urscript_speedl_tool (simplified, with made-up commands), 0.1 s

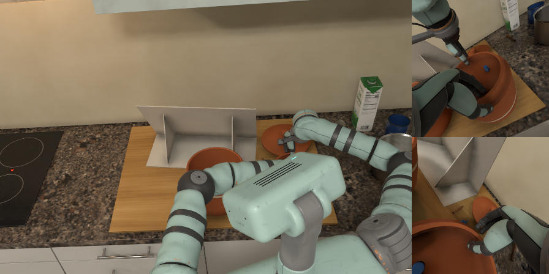R 215 971 997, -1 99 -12, -13 12 99, 26, tips 13 20 104, 17 59 105, 3 58 105. L 234 966 837, 26 96 -4, 13 -8 -99, 25, tips 13 -21 104, 18 -59 106, 3 -58 105. Base. Camera 1127, -5 66 75, 100 7 0

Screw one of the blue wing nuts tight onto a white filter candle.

right: speedl(in_tool([0.003, -0.015, -0.102, 0.00, 0.00, 0.00]), a=5)
right: rq_move(174)
right: set_thumb([0.000, 0.000, 0.000])
right: set_index([0.000, 0.000, 0.000])
right: set_middle([0.000, 0.000, 0.000])
left: speedl(in_tool([0.013, 0.010, -0.105, 0.00, 0.00, 0.00]), a=5)
left: rq_move(176)
left: set_thumb([0.000, 0.000, 0.000])
left: set_index([0.000, 0.000, 0.000])
left: set_middle([0.000, 0.000, 0.000])
set_base([0.000, 0.000, 0.00])
